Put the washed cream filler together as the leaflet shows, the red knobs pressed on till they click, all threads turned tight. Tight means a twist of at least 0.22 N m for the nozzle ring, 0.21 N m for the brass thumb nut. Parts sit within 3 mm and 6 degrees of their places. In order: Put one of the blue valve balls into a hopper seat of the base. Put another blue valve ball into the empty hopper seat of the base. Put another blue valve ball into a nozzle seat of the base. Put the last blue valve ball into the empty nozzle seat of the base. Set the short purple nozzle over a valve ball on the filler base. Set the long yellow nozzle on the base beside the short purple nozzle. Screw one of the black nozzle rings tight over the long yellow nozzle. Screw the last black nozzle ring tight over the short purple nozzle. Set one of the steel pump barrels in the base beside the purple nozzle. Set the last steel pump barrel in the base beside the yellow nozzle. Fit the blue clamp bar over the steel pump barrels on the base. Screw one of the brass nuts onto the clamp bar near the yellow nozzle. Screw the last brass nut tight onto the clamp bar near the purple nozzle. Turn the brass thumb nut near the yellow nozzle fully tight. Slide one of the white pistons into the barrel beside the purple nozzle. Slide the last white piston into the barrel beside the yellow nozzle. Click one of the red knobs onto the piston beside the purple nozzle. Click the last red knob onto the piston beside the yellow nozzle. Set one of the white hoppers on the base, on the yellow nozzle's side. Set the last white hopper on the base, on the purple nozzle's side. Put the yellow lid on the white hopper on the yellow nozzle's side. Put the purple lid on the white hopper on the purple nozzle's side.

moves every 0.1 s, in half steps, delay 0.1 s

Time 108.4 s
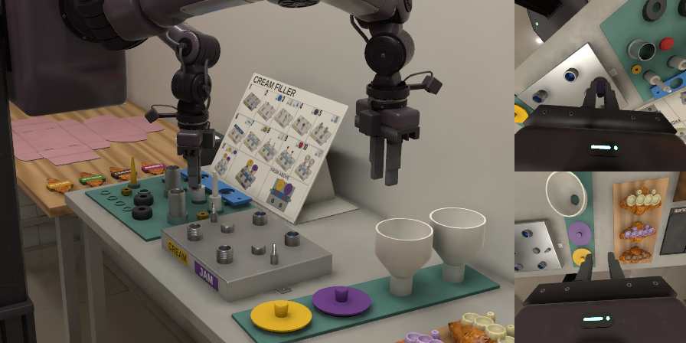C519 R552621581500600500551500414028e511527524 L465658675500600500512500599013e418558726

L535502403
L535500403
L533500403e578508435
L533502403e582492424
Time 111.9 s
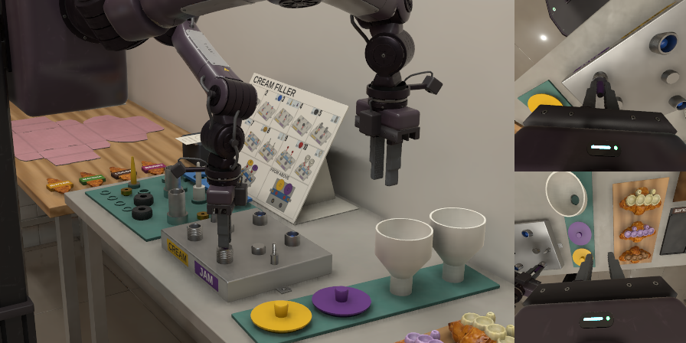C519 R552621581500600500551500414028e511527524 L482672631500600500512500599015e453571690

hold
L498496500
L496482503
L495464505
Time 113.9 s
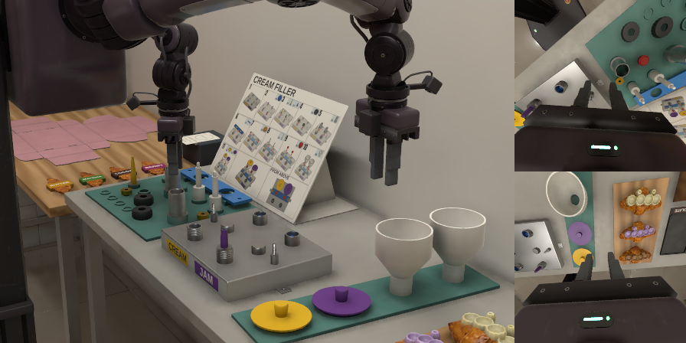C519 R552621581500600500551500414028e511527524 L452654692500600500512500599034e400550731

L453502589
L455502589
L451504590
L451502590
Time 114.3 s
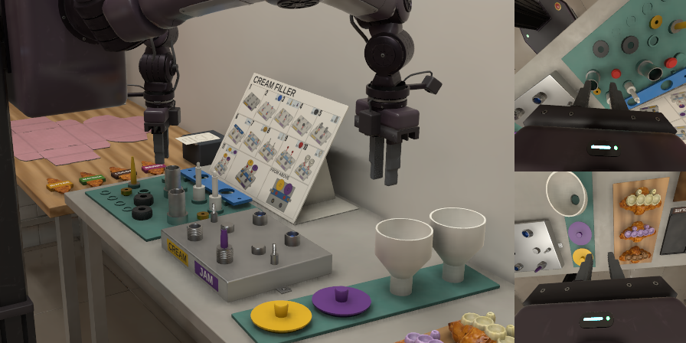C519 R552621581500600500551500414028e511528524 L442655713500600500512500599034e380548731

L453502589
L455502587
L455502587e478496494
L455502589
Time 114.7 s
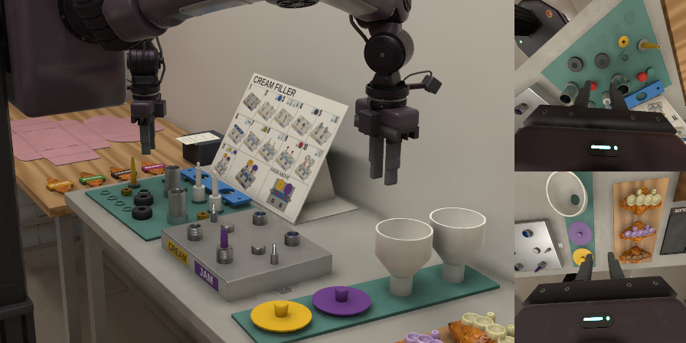C519 R552621582500600500551500414028e511528524 L433656730500600500512500599034e368548728

L455504589
L454508585
L462518573
L469528556
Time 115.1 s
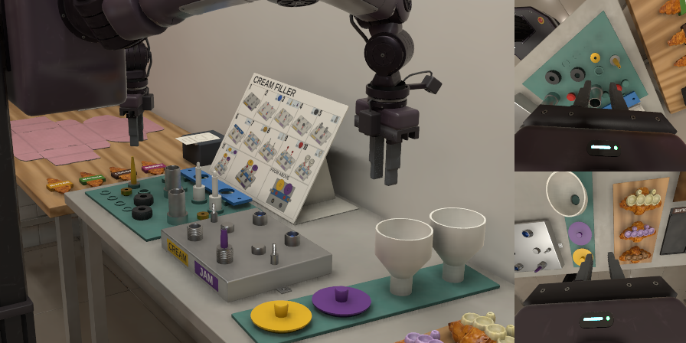C519 R552621582500600500551500414028e511527524 L422657753500600500512500599034e364548727

L482530532
L493524514
L496514503
hold
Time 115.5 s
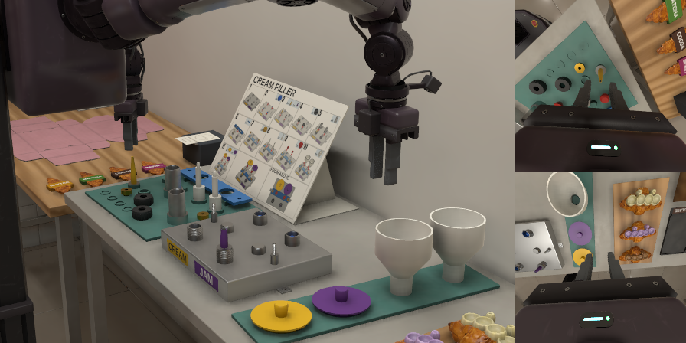C519 R552621582500600500551500414028e511527524 L418663762500600500512500599034e368549728

hold
hold
hold
hold
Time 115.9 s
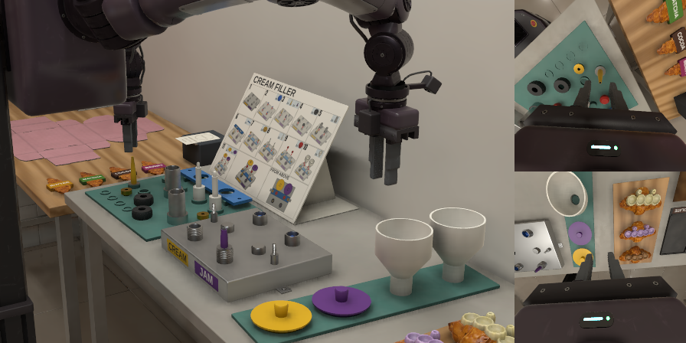C519 R552621582500600500551500414028e511527524 L417665762500600500512500599034e368549728

L501498496
L503496495
hold
hold
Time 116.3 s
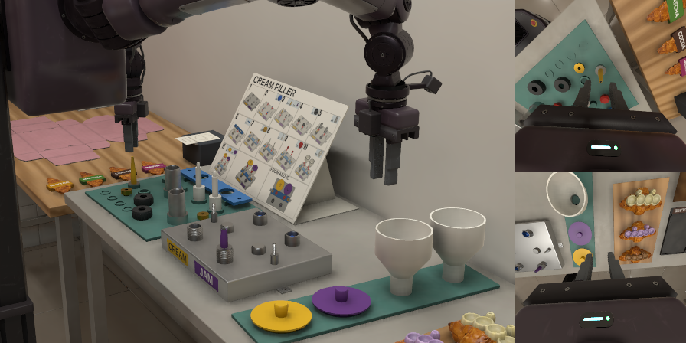C519 R552621582500600500551500414028e511527524 L418664762500600500512500599034e368549728

hold
L498516498
L498536498
L500556498
L500568498
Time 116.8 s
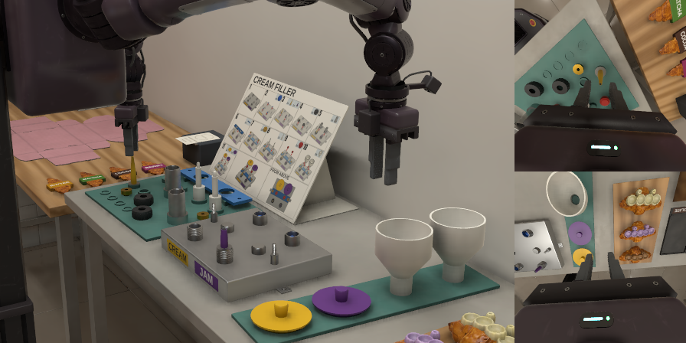C519 R552621582500600500551500414028e511527524 L418668762500600500512500599034e370550729

L498564498
L498550498
L498536498
L499526496500500500500
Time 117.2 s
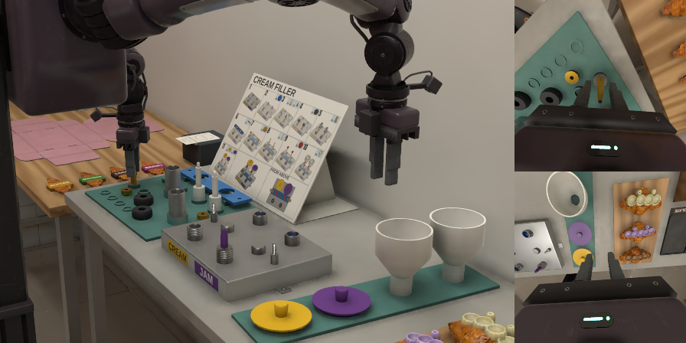C519 R552621582500600500551500414028e511527524 L418682762500600500512500599034e379556730

L499512496
hold
hold
L498498498500500500466
hold
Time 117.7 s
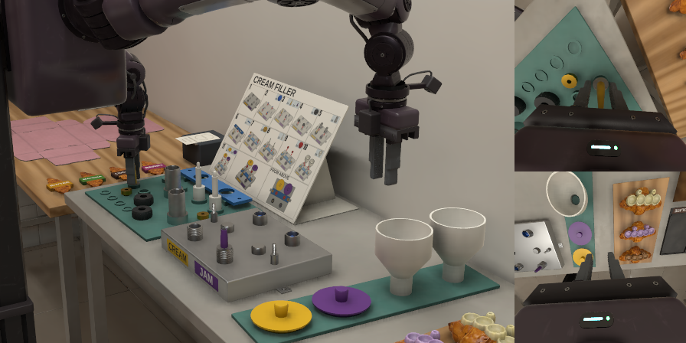C519 R552621582500600500551500414028e511527524 L418686762500600500512500599034e381558730

hold
hold
hold
L500498498
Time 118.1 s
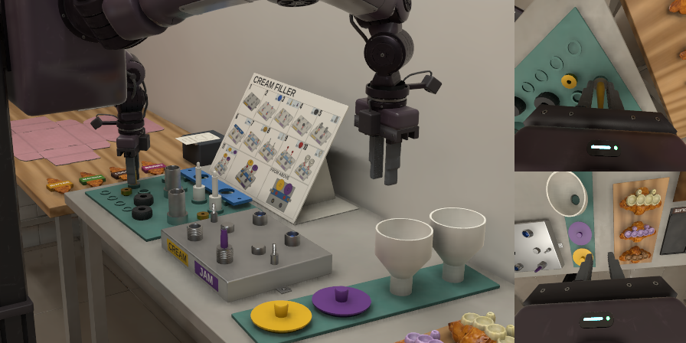C519 R552621582500600500551500414028e511527524 L418686762500600500512500599024e381558730

hold
hold
L500488498
L500472498
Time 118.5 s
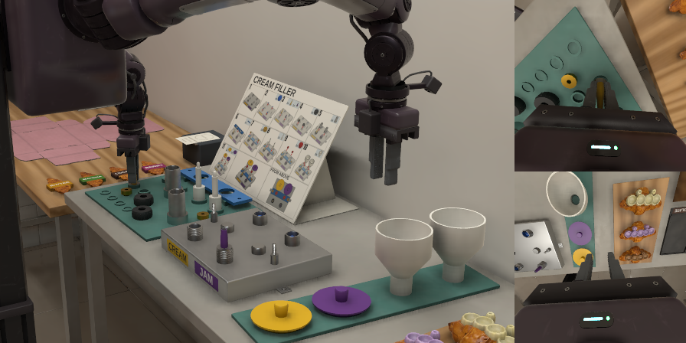C519 R552621582500600500551500414028e511527524 L418686762500600500512500599013e381558730

L501450494
L503428485
L513422465
L524430440
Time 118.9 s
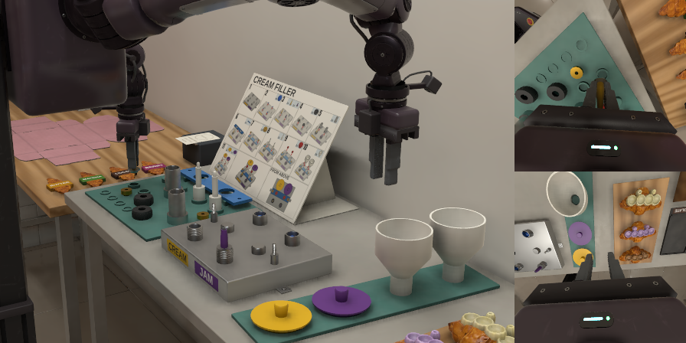C519 R552621582500600500551500414028e511527524 L419674760500600500512500599013e374553730

L533444424
L541462412
L544476405
L544486405
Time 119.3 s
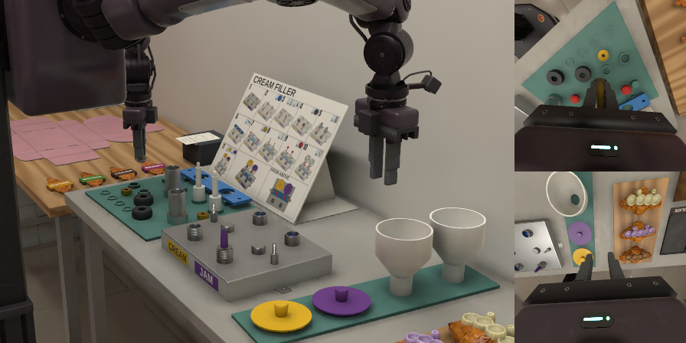C519 R552621582500600500551500414028e511527524 L427663742500600500512500599013e368550728

L541490404
L541492404e550500512
L541494404e558500512
L544492405
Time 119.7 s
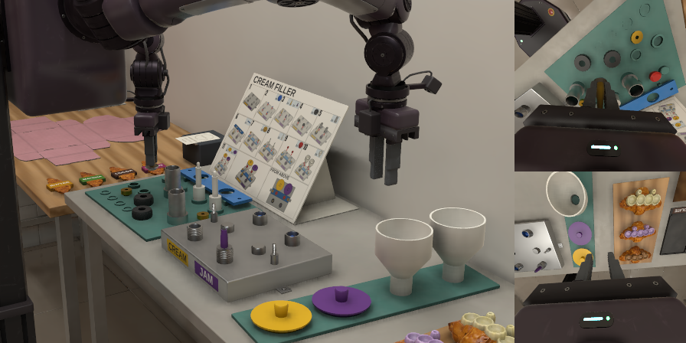C519 R552621582500600500551500414028e511527524 L437661721500600500512500599013e374550730

L543494403
L543494403
L541494404
L541492404e594514493
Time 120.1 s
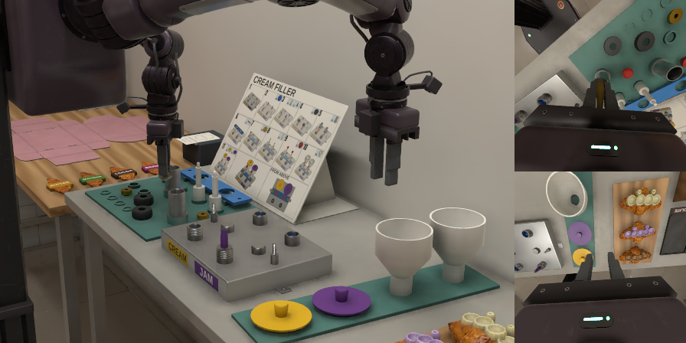C519 R552621582500600500551500414028e511527524 L447660699500600500512500599013e389553732

L541492404e600510487
L542492406
L542496406
L542500406
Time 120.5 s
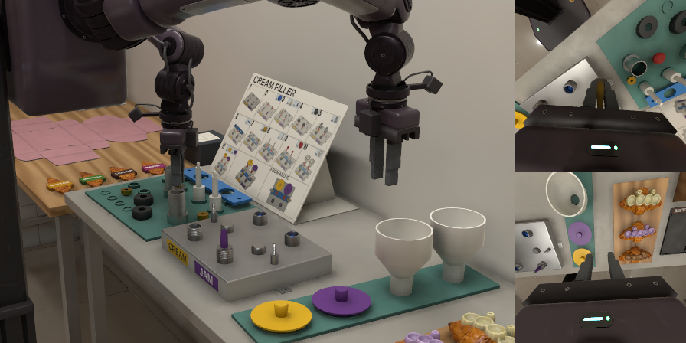C519 R552621581500600500551500414028e511527524 L457658678500600500512500599013e410556729

L539510412
L532524426e576526453
L520530449
L507530476
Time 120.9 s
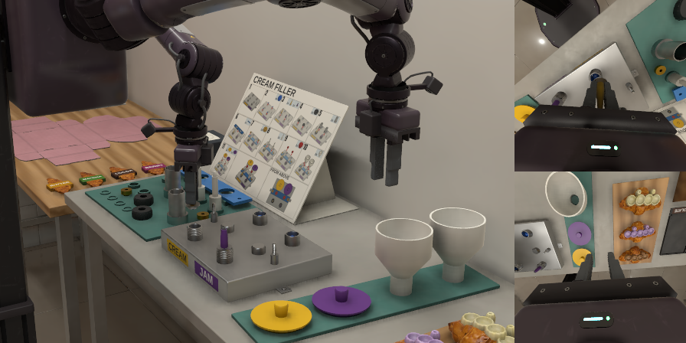C519 R552622581500600500551500414028e511527524 L465662660499600500512500599013e429562719

L501522494
L496510501
hold
hold
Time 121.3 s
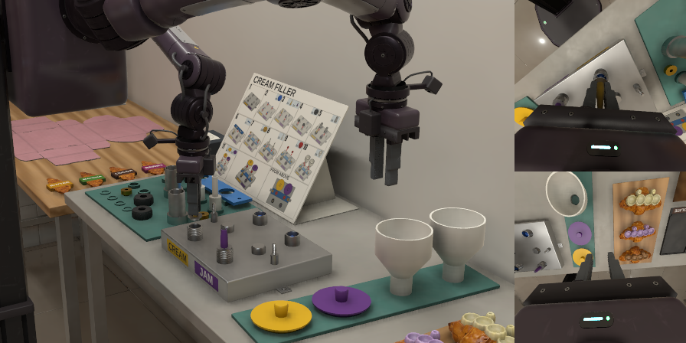C519 R552621581500600500551500414028e511527524 L466666658500600500512500599013e432565716

hold
hold
hold
L496500503
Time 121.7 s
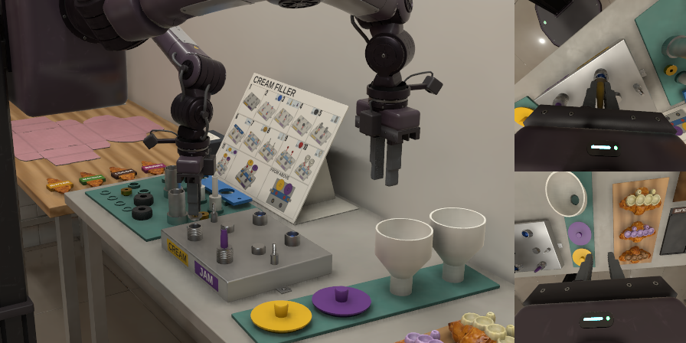C519 R552622581500600500551500414028e511528524 L466666658500600500512500599013e432565716

hold
hold
L496498501
hold
L498500500
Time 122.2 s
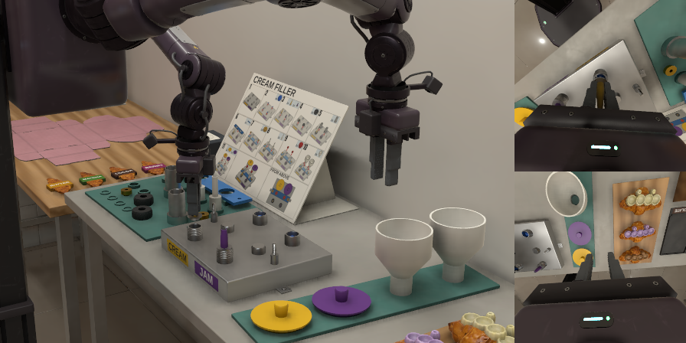C519 R552621581500600500551500414028e511528524 L465666658500600500512500599013e432565716

L498506500
L498514500
L498516500
L496516501
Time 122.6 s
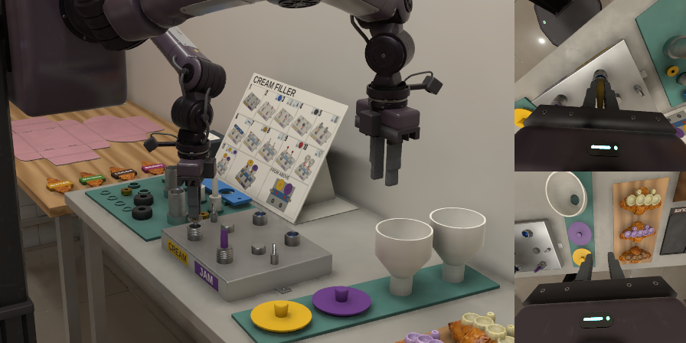C519 R552621581500600500551500414028e511528524 L466668658500600500512500599013e432566716

L496516501
L498512500
L498506500
hold
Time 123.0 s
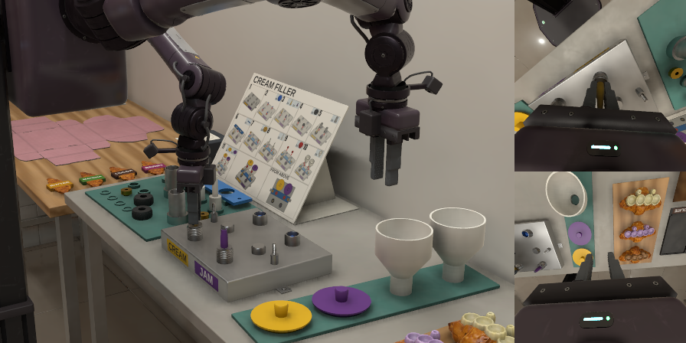C519 R552621581500600500551500414028e511528524 L466672658499600500512500599013e432568715

hold
hold
L498500500502500500517
hold
L498498500500500498500
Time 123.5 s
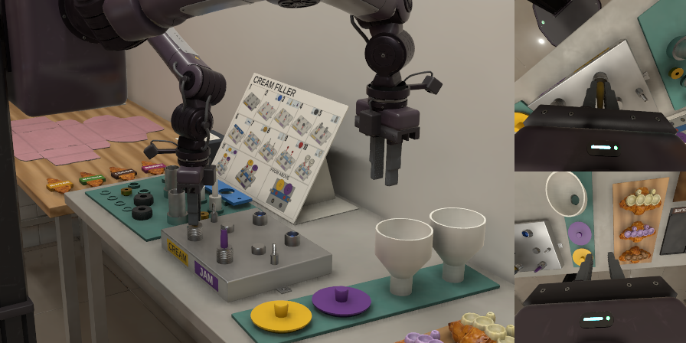C519 R552621581500600500551500414028e511528524 L466672658499600500512500599013e433569715

hold
hold
L496500501
L496490501
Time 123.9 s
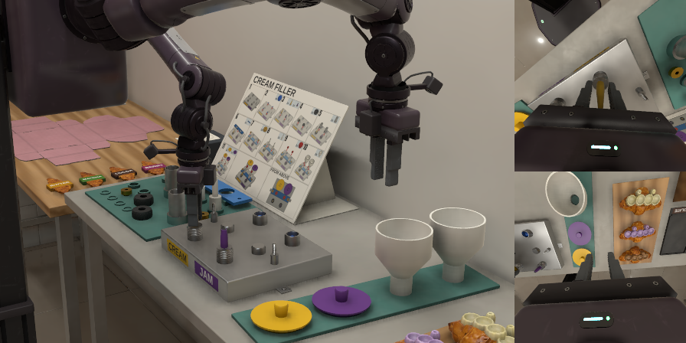C519 R552621581500600500551500414028e511528524 L466672658500600500512500599030e432568715

L496474501
L498454500
L498432500e504460509
L490424510500500500530
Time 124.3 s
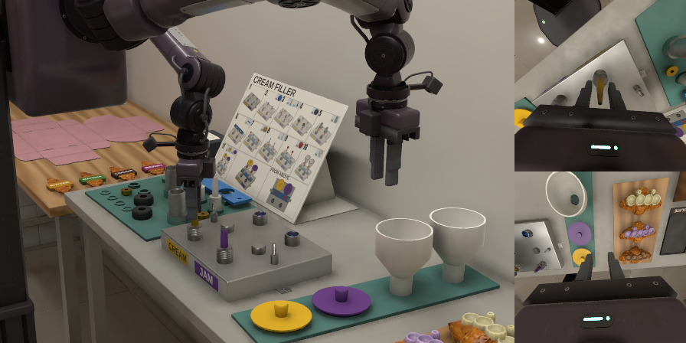C519 R552621581500600500551500414028e511528524 L466666658500600500512500599030e432566716

L481430526500498500500
L465450546500496500500e458450533
L451476567500492500500e435454540
L445502579500490500500e413476543
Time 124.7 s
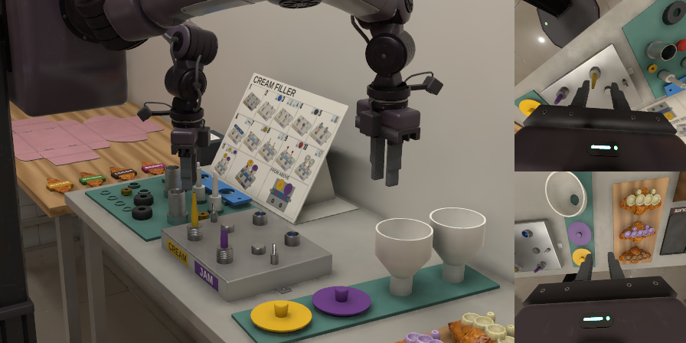C519 R552622581500600500551500414028e511528524 L463653662500600500511500599039e426555722

L443518581500488500500e401500535
L443528579500486502500
L443534577500486502500
L445536577500486500500
